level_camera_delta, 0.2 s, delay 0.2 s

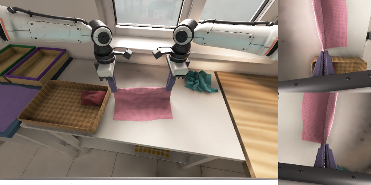R 143 429 365, 0 100 -1, -3 1 100, 3. L -120 429 358, 0 100 -1, 3 -1 -100, 3. Base. Head 0 52. Camera 1297, 0 79 61, 100 0 0

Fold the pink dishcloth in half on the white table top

R500541478501500500502 L502541478501500500501 B500500500 E500500
